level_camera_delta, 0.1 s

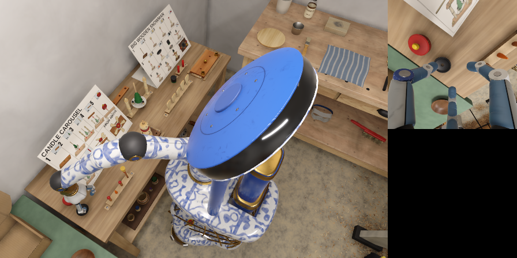R -484 1189 346, -2 100 2, 96 3 -27, 64, tips 0 -40 146, 35 20 147, -35 20 146. Base. Camera 1281, 0 86 51, 100 0 0

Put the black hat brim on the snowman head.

R477536484499475498499t500500500i500500500m500500500 B500500500
